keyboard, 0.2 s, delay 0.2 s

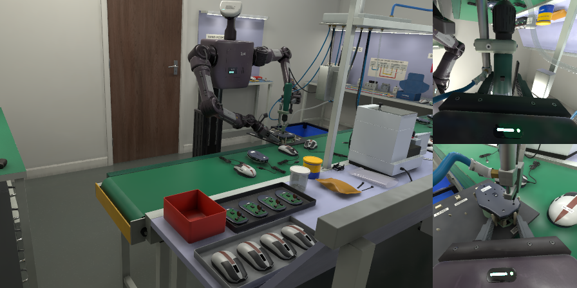R 407 614 2002, 87 49 -2, -2 -1 -100, 49. L 436 373 1971, -41 0 -91, 91 -6 -41, 45. Base. Camera 642, 2 32 95, 100 -6 0

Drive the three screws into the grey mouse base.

R> x10 L> a1 f1 x4
